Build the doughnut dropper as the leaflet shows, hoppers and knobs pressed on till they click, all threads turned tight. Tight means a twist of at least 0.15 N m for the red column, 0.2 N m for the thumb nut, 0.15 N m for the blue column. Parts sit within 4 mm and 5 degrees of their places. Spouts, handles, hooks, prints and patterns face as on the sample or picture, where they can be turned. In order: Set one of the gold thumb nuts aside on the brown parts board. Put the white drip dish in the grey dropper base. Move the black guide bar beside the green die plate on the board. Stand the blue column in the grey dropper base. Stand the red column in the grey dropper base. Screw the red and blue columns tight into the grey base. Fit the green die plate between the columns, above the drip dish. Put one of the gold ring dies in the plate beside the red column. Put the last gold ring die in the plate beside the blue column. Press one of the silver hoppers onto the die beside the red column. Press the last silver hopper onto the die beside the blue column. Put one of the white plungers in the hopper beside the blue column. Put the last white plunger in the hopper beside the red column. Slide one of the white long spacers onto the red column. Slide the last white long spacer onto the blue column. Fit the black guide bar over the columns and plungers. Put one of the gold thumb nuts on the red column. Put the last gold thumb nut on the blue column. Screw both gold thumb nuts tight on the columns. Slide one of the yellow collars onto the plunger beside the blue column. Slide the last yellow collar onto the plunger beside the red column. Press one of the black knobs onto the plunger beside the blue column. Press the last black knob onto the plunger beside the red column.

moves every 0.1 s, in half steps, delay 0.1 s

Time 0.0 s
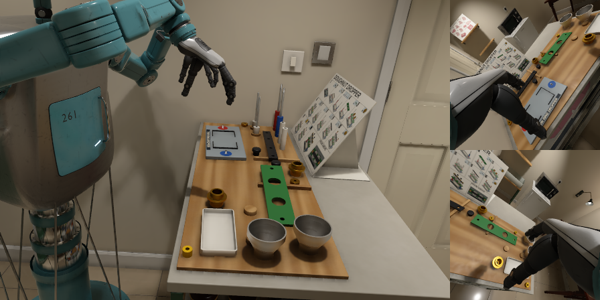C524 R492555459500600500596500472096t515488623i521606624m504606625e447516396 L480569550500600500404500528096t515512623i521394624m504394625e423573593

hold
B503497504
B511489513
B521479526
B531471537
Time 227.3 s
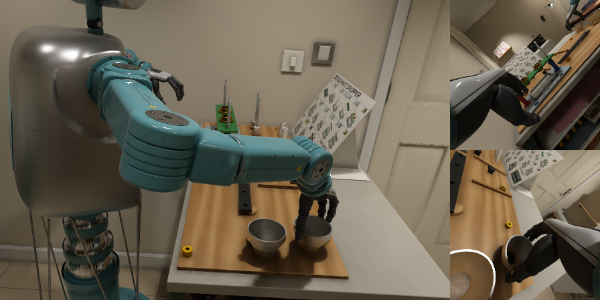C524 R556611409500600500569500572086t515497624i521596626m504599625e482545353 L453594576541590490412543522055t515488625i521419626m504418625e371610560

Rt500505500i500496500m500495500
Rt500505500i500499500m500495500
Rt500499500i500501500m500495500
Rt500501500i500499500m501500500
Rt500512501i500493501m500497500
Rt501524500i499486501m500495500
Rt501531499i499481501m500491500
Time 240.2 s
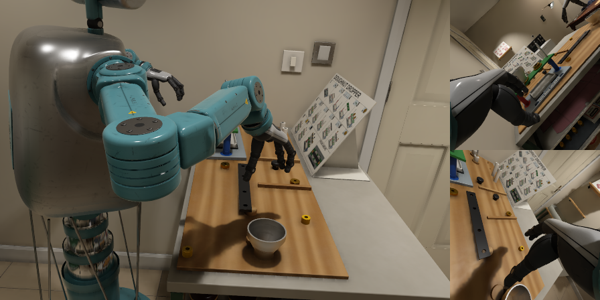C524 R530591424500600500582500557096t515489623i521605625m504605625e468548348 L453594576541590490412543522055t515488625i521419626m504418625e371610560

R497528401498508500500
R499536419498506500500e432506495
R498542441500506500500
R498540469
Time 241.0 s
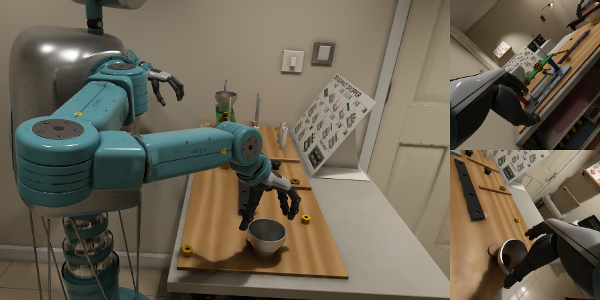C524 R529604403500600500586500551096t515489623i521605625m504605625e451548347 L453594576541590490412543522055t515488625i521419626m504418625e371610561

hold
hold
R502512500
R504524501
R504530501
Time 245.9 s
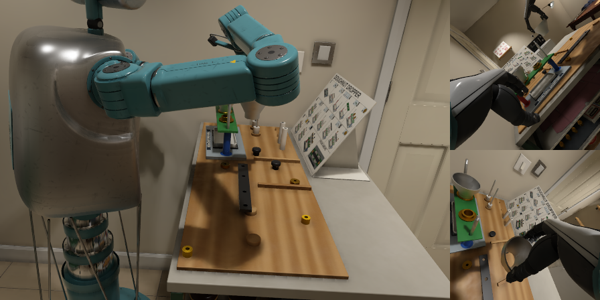C524 R524562498500600500575500566077t514497625i521589626m504589625e525529413 L453594575541591490412542522055t515488625i521419626m504418625e371610561

R465464594
R463464592502496500500e481468594
R463470594502494500500e474468589
R465478594502492498500
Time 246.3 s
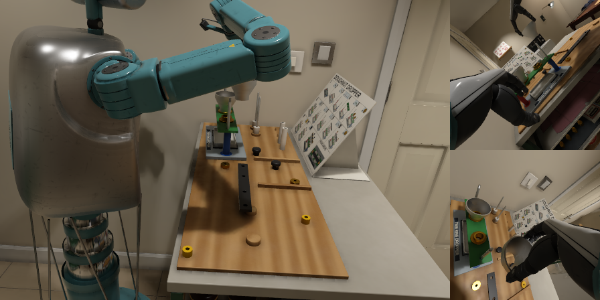C524 R516554518499600499573501568077t514497625i521589626m504589625e523523434 L453594576541591490412542522054t515488625i521419626m504418625e371610561

R466498586500494498500
R469518577500494500500
R478538558502496500500
R487550539
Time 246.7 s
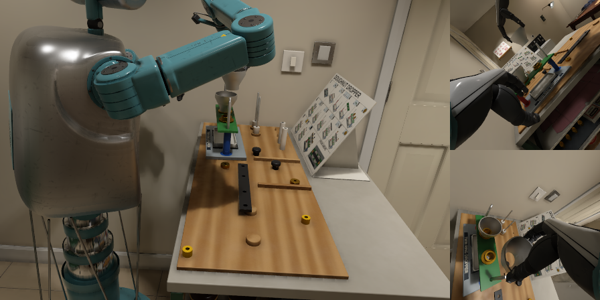C524 R509553537500600499570501572077t514497625i521589626m504589625e516520452 L453594576541591490412542522055t515488625i521419626m504418625e371610561

R493558523t502524502
R494564513
R497566508
R498562502e506526503
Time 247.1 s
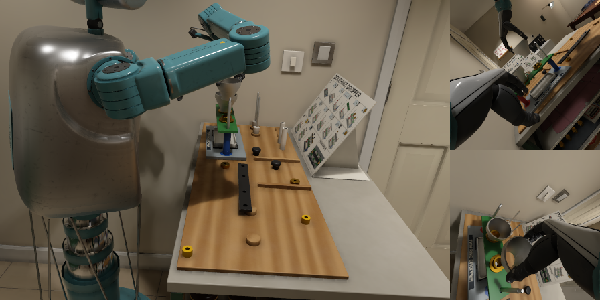C524 R506567543500600500569500572077t515497625i521589626m504589625e516529458 L453594576541591490412543522055t515488625i521419626m504418625e371610561

R500550500e504516501
R500534498
R500518500
hold
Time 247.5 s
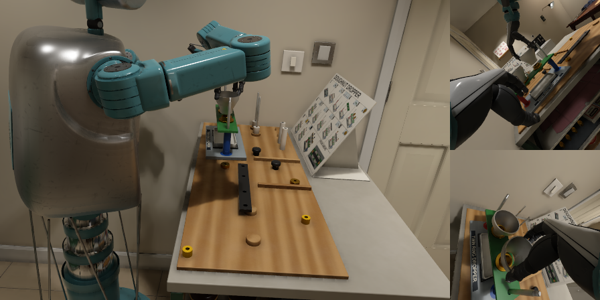C524 R506577544500600500569500572077t515497625i521589626m504589625e517531457 L453594575541591490412543522055t515488625i521419626m504418625e371610561

hold
hold
hold
R502500500498500502500
R506504503495500503500
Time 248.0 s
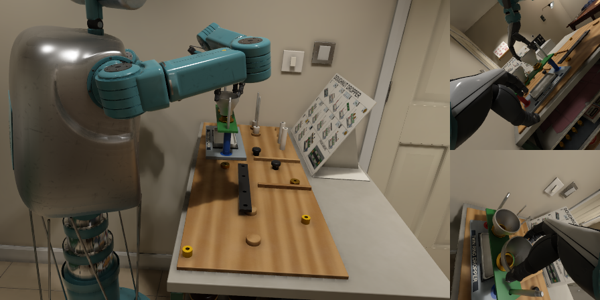C524 R506577544500600500569500572077t515497625i521589626m504589625e517532457 L453594576541591490412543522055t515488625i521419626m504418625e371610561

R506506503
R502508502
R500508500
R500508500
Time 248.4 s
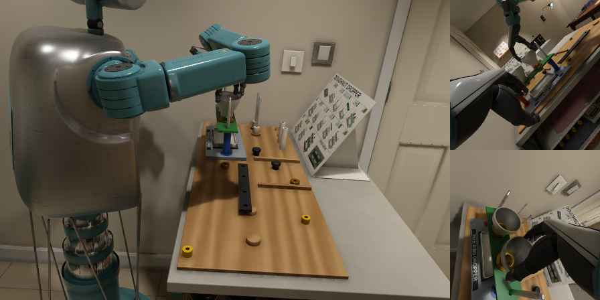C524 R507579544498600498569503572077t515497625i521589626m504589625e517533458 L453594576541591490412543522055t515488625i521419626m504418625e371610561

R500508500
R500508500
R500508500
R500508500
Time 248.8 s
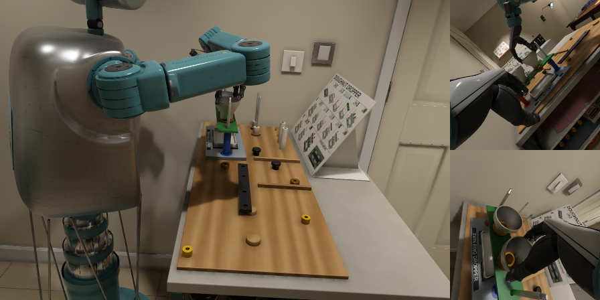C524 R507581544498600498569503572077t515497625i521589626m504589625e517534458 L453594576541591490412543522055t515488625i521419626m504418625e371610561

R500508500
R500506500
R500504500
hold
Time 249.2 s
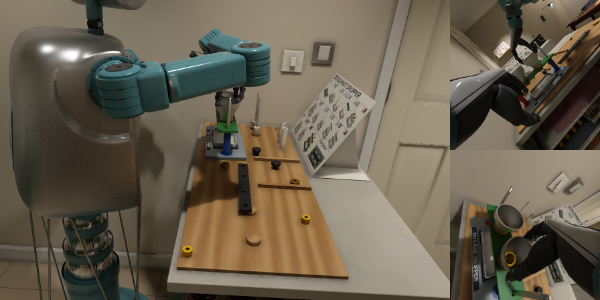C524 R507582544498600498569503572077t515497625i521589626m504589625e517535458 L453594576541591490412543522055t515488625i521419626m504418625e371610561

hold
R500502500t501529501i499480499m501490499
R500504500t501543499i499472497m501485498
R500510500t501545498i499471496
R500516500t502546497i499469496m501483498
R500524500
R500528498
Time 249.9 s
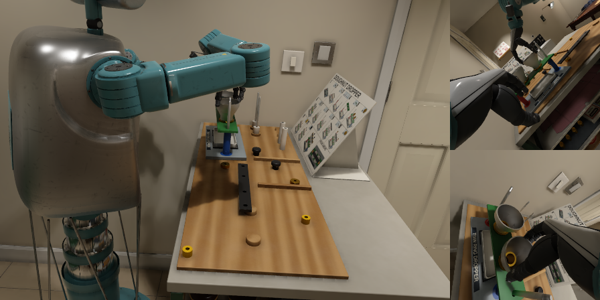C524 R507583544498600499569502572076t514497625i521588626m504588625e517535458 L453594575541590490412543522055t515488625i521419626m504418625e371610561

R500532498t503549496i500470496m500485498
R502534498
hold
hold
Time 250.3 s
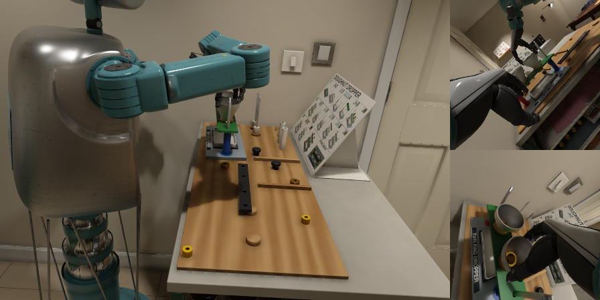C524 R507583544499600499569501572076t514497625i521588626m504588625e518536458 L453594575541590490412543522055t515488625i521419626m504418625e371610561

R500520498
R500510498
R500504500
R500498500
R500496498
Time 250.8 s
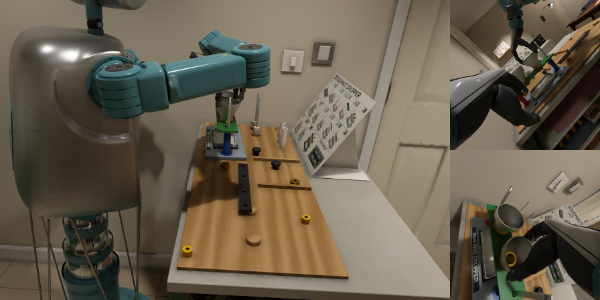C524 R507583544499600499570502572076t514498625i522588626m504588625e518535458 L453594575541590490412543522055t515488625i521419626m504418625e371610561

hold
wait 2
Rt502536499i499477498m500488498
Rt500512502i500492500m500496500
R500496502t500499500i500501500m500501500
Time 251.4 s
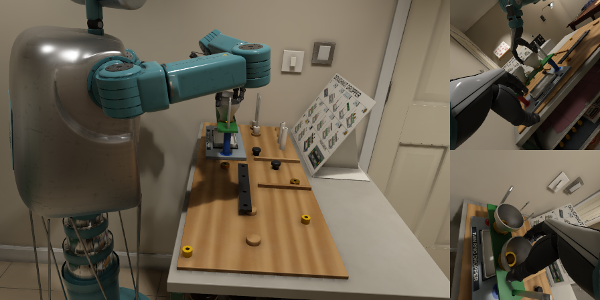C524 R507583544498600498569503572076t514498625i522588626m504589625e518535458 L453594576541590490412543522055t515488625i521419626m504418625e371610561

Rt500499500i500501500m500501500
Rt500499500i500502500m500502500
Rt500499500i500502500m500502500
R500494500t500496499i500507500m500507500
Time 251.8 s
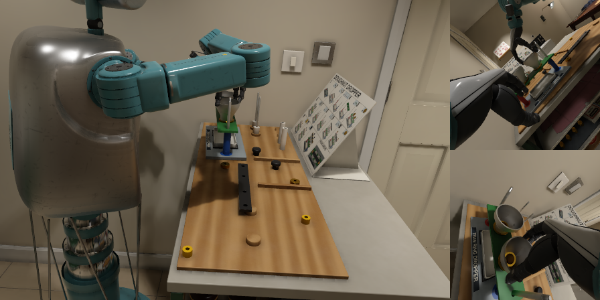C524 R507582544498600498569502572082t514494625i522591626m504591625e517535458 L453594575541590490412543522055t515488625i521419626m504418625e371610561

R500488500t501495499i499509501m500511500
R500482500t501495499i499509500
R498478498
R498486498t501500500i500502500
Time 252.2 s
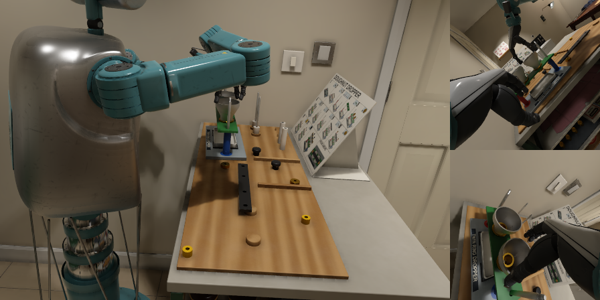C524 R507579544498600498569503572096t515490624i521601626m504601626e517534458 L453594576541590490412543522055t515488625i521419626m504418625e371610561

R500496500t500502501
hold
hold
R500488500t500503501m501498500
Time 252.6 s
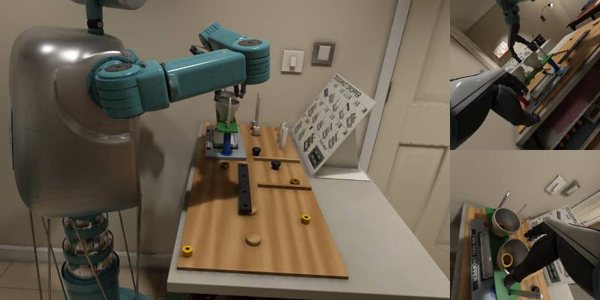C524 R507578544498600498569503572096t515491624i521601626m504602625e517533458 L453594576541590490412543522055t515488625i521419626m504418625e371610561

R502472498t500508501i500495500m501492500
R512456484500504500500t500512500i500491500m500488500e502472484
R525446465500508500500m500488500e509466467
R542448443500512498500t500508499m500488500e515468450
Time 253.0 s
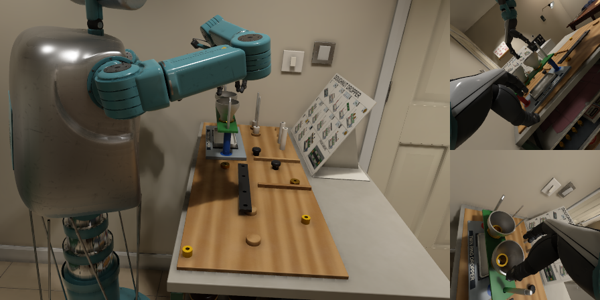C524 R509571542498600498571502571078t516501625i521593627m504593625e517530457 L453594576541590489412543522055t515488625i521419626m504418625e371610561

R552456430500516498500t500509500i500495499m500488500
R554464429502518498500t500512500i500491499m500488500
R549472436502516498500t500512500i500490500m500488500
R537478453500510500500t500510500i500490500m500488500
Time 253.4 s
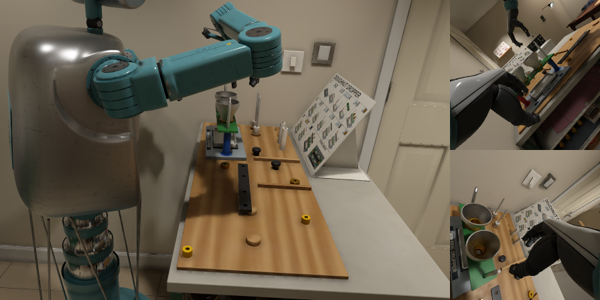C524 R520562528500600500578500562055t516512625i521585626m504579626e521525444 L453594575541590490412543522055t515488625i521419626m504418625e371610560

R520486470498506500500t500509500i500488500m500495500
R508494487t500509500i500488500m500494500
Rt500502500i500494500m500499500
Rt500509498i500494499m500493499
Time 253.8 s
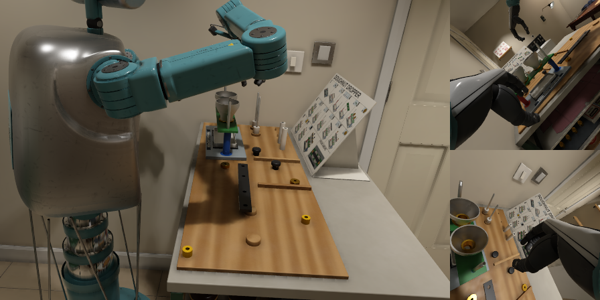C524 R524559522500600500581500559033t515523625i521572626m504570626e523524438 L453594575541590490412543522055t515488625i521419626m504418625e371610560

Rt500501500i500497500m500498500
Rt500505499i500495499m500498499
Rt501517496i500487497m500494498 L503500496500502500500 B500501501
Rt500499500i500499500m500501500 L507502493 B501502504
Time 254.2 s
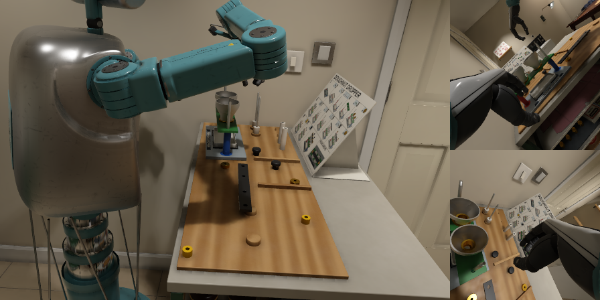C524 R524559522500600499581500559025t515527624i521567625m504566625e523524438 L453594575541591490412543522055t515488625i521419626m504418625e371610560

Rt501509498i500494499m500497499 L510502489500502500500 B502503507
Rt499492502i500506502m500504501 L514500484500504500500 B504504509
L517500478500506500500 B504505511
R502500500 L519500476500506500500 B505506514
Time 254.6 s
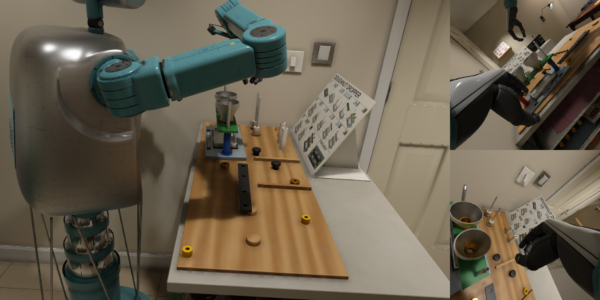C524 R522559527500600499579500561017t516532623i521563625m504565624e523524441 L454594575541591490412542522054t515488625i521419626m504418625e370610562

L522500471500506500500 B505507516
L527500467500508500500 B506507518
L527500465500508500500 B507508520
L529500462500508500500 B507509521
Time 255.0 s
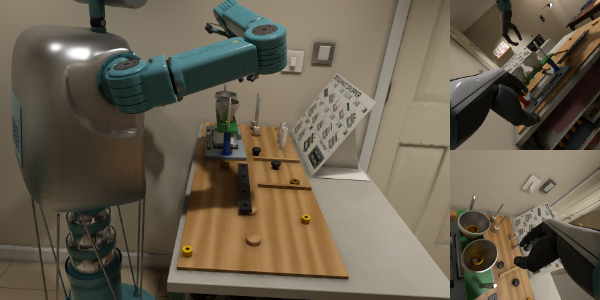C524 R520559537500600499576500565025t515527624i521567626m504567625e525524451 L454594575541591490412542522054t515488625i521419626m504418625e369610564

L531500462500510500500 B507510521
L530500460500510500500 B507510522
L530500460498510500500e531508498 B508510522
L532500460498510500500e533510496 B508509522
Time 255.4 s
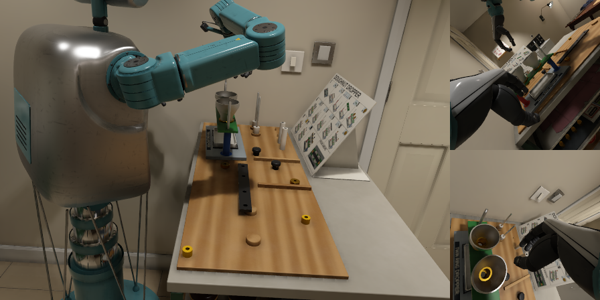C524 R515559550500600499572500570025t515527624i521567626m504567625e526524464 L454595575541591490412542522054t515488625i521419626m504418625e368611568

L532500460500510500500e530508500 B507509522
L529498462500508498500 B507509521
L527498463500508498500 B506509520
L527500467500508500500 B506508518
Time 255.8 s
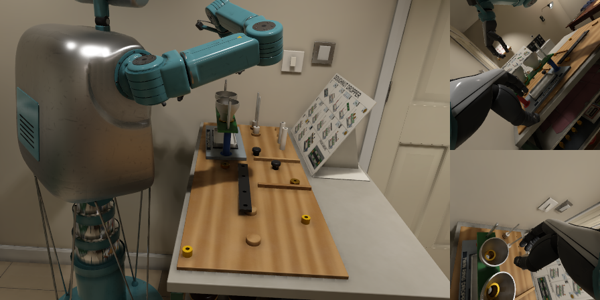C524 R510559562500600499567500574025t515527624i521567626m504567625e526524478 L454594575541591489412543522055t515488625i521419626m504418625e368612571

R500500500 L522500471500506500500 B506507516
L520500472500506500500 B505506515
L517500478500506500500 B504505513
L512500484 B503504510
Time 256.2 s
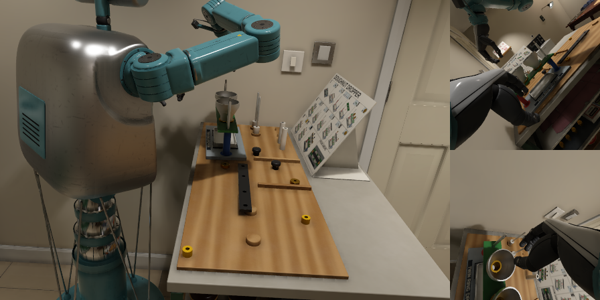C524 R505559571500600499563501578025t515527624i521567626m504567625e526524488 L454595575541591490412542522054t515488625i521419626m504418625e368613573

L510500487500502500500 B502503507
L507500491500502500500 B501502504
hold
hold
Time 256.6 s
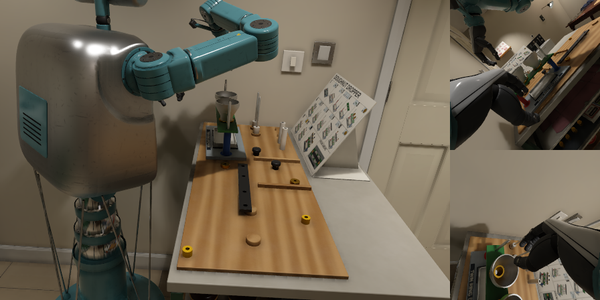C524 R503559574500600499561500579025t515527624i521567626m504567625e525524493 L454595575541591490412542522055t515488625i521419626m504418625e367613574

hold
R502488500
R504476501500498498500
R506478501501492490500
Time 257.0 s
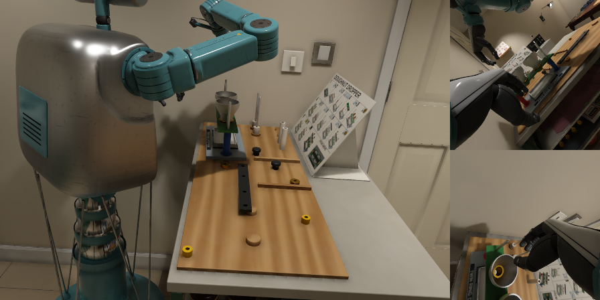C524 R504557574500600499561500579025t515527624i521567626m504567625e525524492 L454595575541591490412542522055t515488625i521419626m504418625e368613574

R510488501504484482500
R514498502505480476500
R516504502505478475500
R516506502506476473500
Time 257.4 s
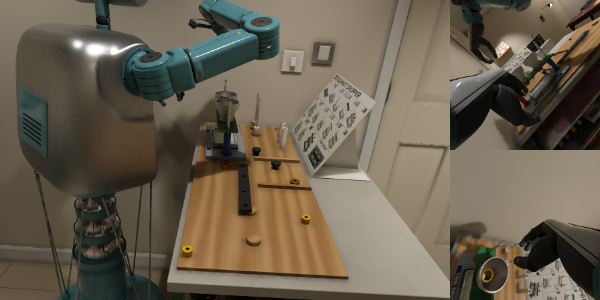C524 R507555575516599504549488586025t515527624i521567626m504567625e526523490 L454595575541591490412542522055t515488625i521419626m504418625e367613574

R516508504506474473500
R516510502506476473500
R518510502506476473500
R518510502506476473500
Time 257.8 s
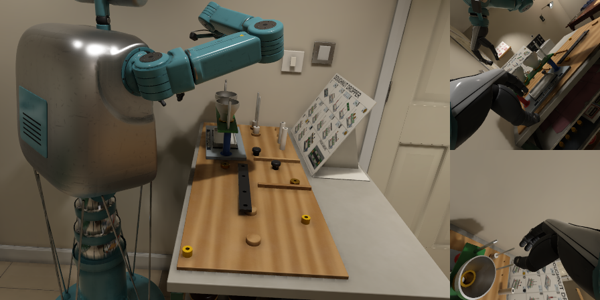C524 R511557575533594512531478592025t515527624i521567626m504567625e528524487 L454595575541591490412542522055t515488625i521419626m504418625e367613574

R518510502506476473500
R518510500506476473500e512508473
R518510500506476473500e512506473
R518510500506476473500
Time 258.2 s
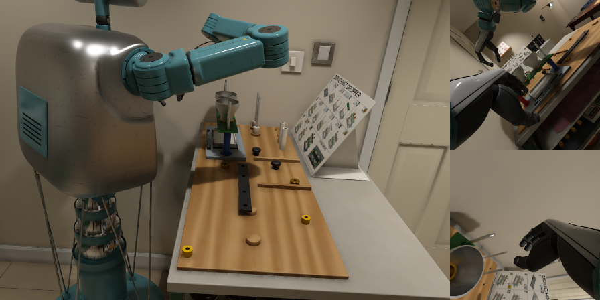C524 R516559576550583525505469595025t515527624i521567626m504567625e531527480 L454594575541591490412542522055t515488625i521419626m504418625e368613574

R520510501506476473500
R520512501506476473500
R520512503506476473500
R520510503506476473500
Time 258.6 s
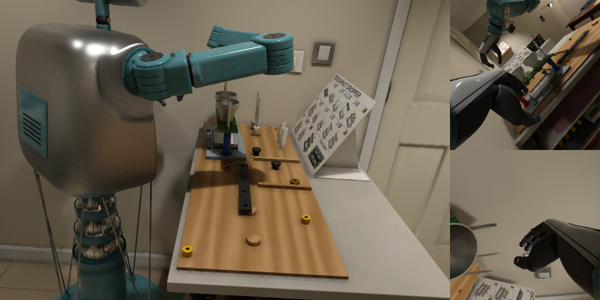C524 R520560577560570538482466592025t515527624i521567626m504567625e534531474 L454595575541591490412542522055t515488625i521419626m504418625e367613574

R520512501506476473500
R522510501506476473500
R522510501506476473500
R522510501506476473500
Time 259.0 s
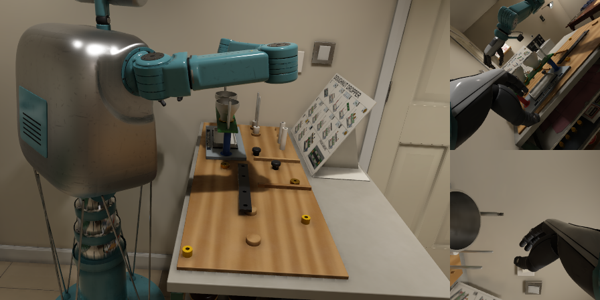C524 R525562578565555552458468585025t515527624i521567626m504567625e536536467 L454595575541591490412542522055t515488625i521419626m504418625e367613574

R522512501506476473500
R522514501506476473500
R520512501506476473500
R520512501506476473500
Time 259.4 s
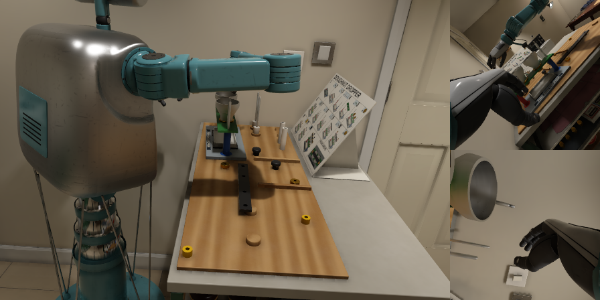C524 R529564579565541564440474576025t515527624i521567626m504567625e537539463 L454594575541591490412542522055t515488625i521419626m504418625e367613574

R520514501506476473500
R518514502506474473500
R518514500505474475500
R516516500506476473500
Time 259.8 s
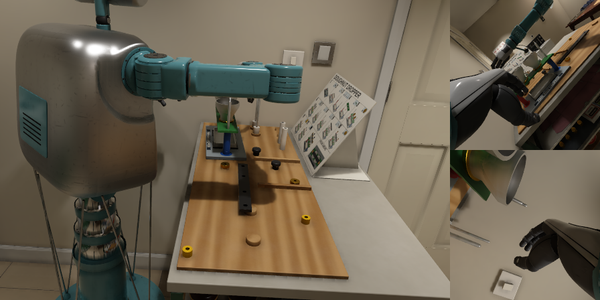C524 R533566580557523579421487560025t515527624i521567626m504567625e537546457 L454594575541591490412542522055t515488625i521419626m504418625e367613574

R516518500506478473500
R516522502505480478500
R518530502504486484500
R516544502501492490500
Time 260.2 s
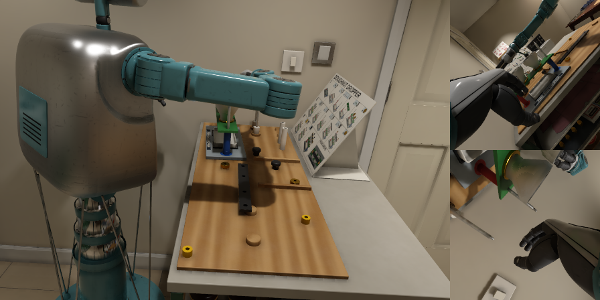C524 R536570580548512587413498549025t515527624i521567626m504567625e537553456 L454594575541591490412542522055t515488625i521419626m504418625e367613574

R514556502
R508550501
R502536500
R500518502
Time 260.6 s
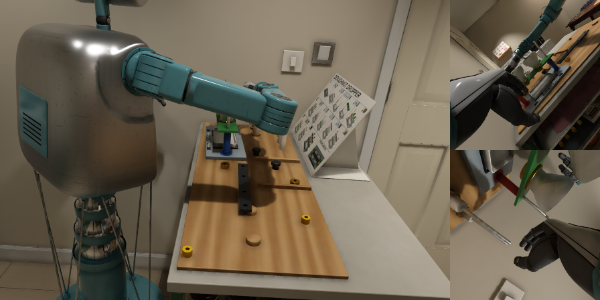C524 R538581581547510588412500547025t515527624i521567626m504567625e535565456 L454595575541591490412542522055t515488625i521419626m504418625e367613574

hold
hold
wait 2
R500512498
R500524498500500502500
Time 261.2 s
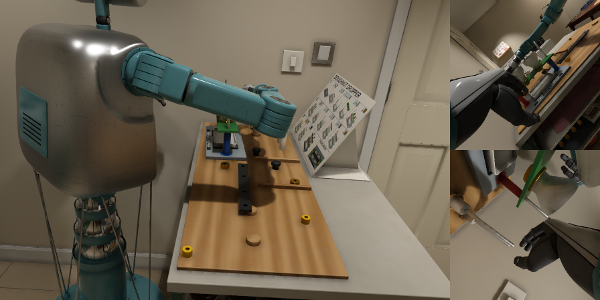C524 R538582581547510588412500547025t515527624i521567626m504567625e535565457 L454594575541591490412542522055t515488625i521419626m504418625e367613574

R500536500
R500542502
R500540502
R500530500
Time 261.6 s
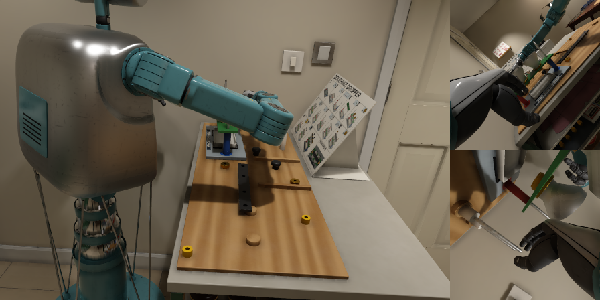C524 R538589581547511588412500547025t515527624i521567626m504567625e533571457 L454595575541591490412542522055t515488625i521419626m504418625e367613574

R500516498
hold
hold
Rt500503500i500496500m500498500
Rt500505500i500494500m500496500
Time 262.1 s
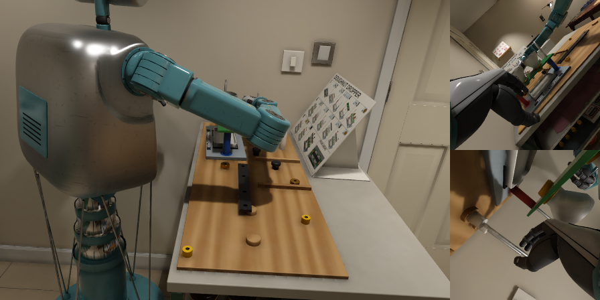C524 R538593581547511588412500547025t515527624i521567626m504567625e531575457 L454594575541591490412542522055t515488625i521419626m504418625e367613574

Rm500496500
Rt500504500i500494499m500496500
Rt500503500i500494499m500496500
Rt500503500i500494500m500496500
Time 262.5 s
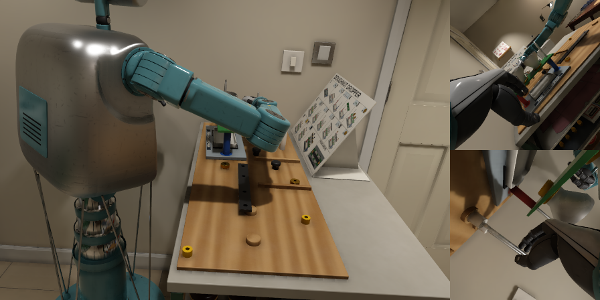C524 R538593581547511588412500547014t515532624i521560625m504562625e532575457 L454595575541591490412542522055t515488625i521419626m504418625e367613574

Rt500504500m500495500
Rt500504500i500496500m500495500
Rt500502500i500499500m500495500
Rt500499500m500495500
